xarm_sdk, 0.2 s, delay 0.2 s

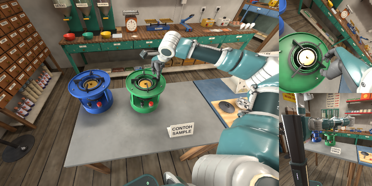R 538 -316 259, -11 -6 -99, 98 -18 -10, 32, tips 15 23 124, 24 70 125, 6 70 126, -10 40 67, -21 39 59. Base. Head -23 48. Camera 126 -36 642, 61 -26 -75, -39 -92 0
arm.set_servo_cartesian([537.6, -315.8, 258.8, -174.2, 4.4, 79.8])
arm.set_gripper_position(284)
arm.move_thumb(15.1, 23.1, 124.3)
arm.move_index(23.8, 69.9, 124.9)
arm.move_middle(6.1, 70.4, 125.6)
arm.move_ring(-9.7, 39.8, 66.7)
arm.move_little(-20.9, 39.5, 59.3)
base.move(0.0, 0.0, 0.0)
head.move(-22.9, 48.0)

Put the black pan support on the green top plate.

arm.set_servo_cartesian([481.0, -347.1, 313.7, -178.3, 1.3, 79.6])
arm.set_gripper_position(285)
arm.move_thumb(15.6, 23.0, 124.4)
arm.move_index(23.4, 70.2, 125.2)
arm.move_middle(5.4, 71.0, 124.8)
arm.move_ring(-9.8, 40.4, 66.3)
arm.move_little(-20.7, 39.5, 59.3)
